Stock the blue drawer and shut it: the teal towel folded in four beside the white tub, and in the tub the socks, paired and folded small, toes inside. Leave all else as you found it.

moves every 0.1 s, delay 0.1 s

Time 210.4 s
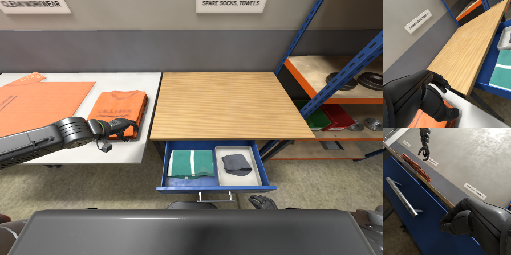C555 R566656267471576558467435569000t513536605i520543606m506542606r492534552l482534547e625576247 L437612323505599510454511412040t512487604i520435605m505435605r492466555l482467550e373549248 E500555

R497522530506501502500t500501499m499500499r500500502l500499502e491520493
R498513538t500502499e495510496
R499507544t500504499m499500500e498504499
R500503549501500500500t501506498m500500501
R500501551
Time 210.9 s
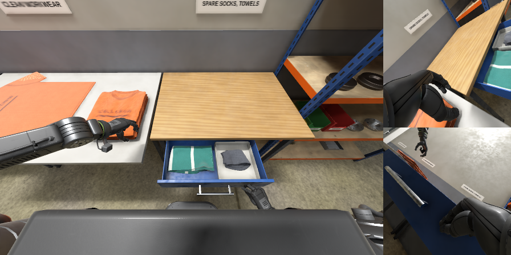C555 R565664280470571564469430564000t513534605i520540605m505540604r492534554l482533549e621585244 L437612323505599510454511412040t512487604i520435605m505435605r492466555l482467550e373549249 E500555

R500499551500500500500t501504498
R500499551m500501500
R500499551t500505499
R500499551t500507498i500500499m500501500r499500499l500501499
R500499550
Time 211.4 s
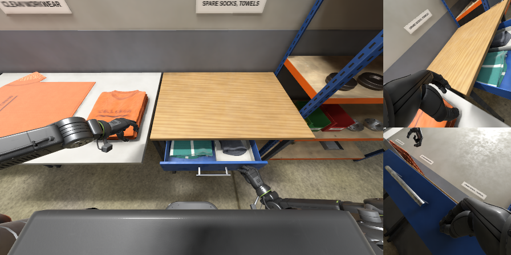C555 R564664303469571564469429564000t513534605i520540605m505539604r492534554l482533549e620585249 L437613323505599510454511412040t512487604i520435605m505435605r492466555l482467550e373549248 E500555

R500499549t501505498i500501500
R500499546
R500499543
R500499537t500506498
R500499531t500507498r500500499l500500499
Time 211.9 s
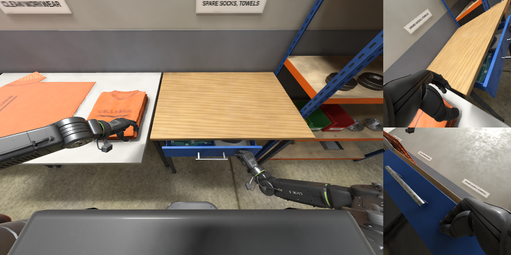C555 R564664323469571564469429564000t513534605i519540605m505539604r491534553l482534548e617587256 L437613323505599510454511412040t512487604i520435605m505435605r492466555l482467550e373549248 E500555

R500499525
R500499520r500501498
R500499514t501506498r500501499
Rt501505498
R500499503
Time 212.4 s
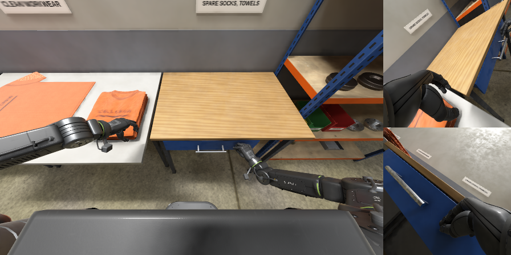C555 R564664333470571564469429564000t513534605i520540605m505540604r491535552l482534547e615589260 L437613323505599510454511412040t512487604i520435605m505435605r492466555l482467550e373549248 E500555

hold
Rt500506498
Rl501500499
hold
R500500500r500500499
R500500501
hold
R500500502
hold
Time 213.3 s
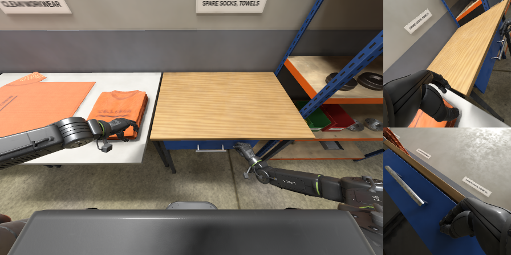C555 R564664334470571564469429564000t513534604i520540605m505540604r491535551l482534546e615589261 L437613323505599510454511412040t512487604i520435605m505435605r492466555l482467550e373549248 E500555

R500500502t501506498
hold
R500500501
R500500502
hold
R500500503
hold
